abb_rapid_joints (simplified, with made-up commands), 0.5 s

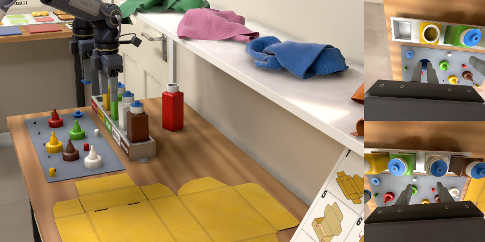R joints -25 51 -4 74 -17 64 23, 541 -31 150, 0 0 -100, 13 -99 0, 60. L joints -19 39 -8 87 -17 59 22, 513 123 159, 0 0 -100, 0 -100 0, 12. Torso joints 571. Base. Camera 160 -1517 678, 35 86 -37, 93 -38 0
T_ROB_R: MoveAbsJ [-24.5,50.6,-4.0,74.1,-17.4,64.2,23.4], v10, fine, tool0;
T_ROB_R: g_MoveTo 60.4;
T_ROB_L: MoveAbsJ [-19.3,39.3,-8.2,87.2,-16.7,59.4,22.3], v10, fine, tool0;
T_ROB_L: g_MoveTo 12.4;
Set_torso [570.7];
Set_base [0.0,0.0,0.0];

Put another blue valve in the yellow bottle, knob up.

T_ROB_R: MoveAbsJ [-30.7,51.3,-2.5,90.8,-20.9,49.9,25.6], v300, fine, tool0;
T_ROB_L: MoveAbsJ [-17.5,48.6,-7.1,65.3,-15.0,71.4,18.2], v200, fine, tool0;
T_ROB_L: g_MoveTo 0.2;
Set_base [-0.2,0.1,0.0];
